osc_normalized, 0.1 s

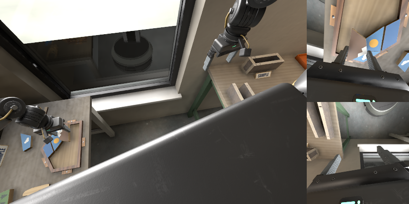R 390 -449 327, 0 0 -100, 0 100 0, 110. L 493 329 52, 0 -1 -100, 12 99 -1, 55. Base. Camera 109 -26 777, 43 -19 -88, -40 -92 0

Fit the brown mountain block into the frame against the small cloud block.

[0.000, 0.000, 0.000, 0.000, 0.000, 0.000, -1.00, 0.001, 0.001, -0.019, 0.003, -0.002, -0.003, 0.17, 0.000, 0.000, 0.000]
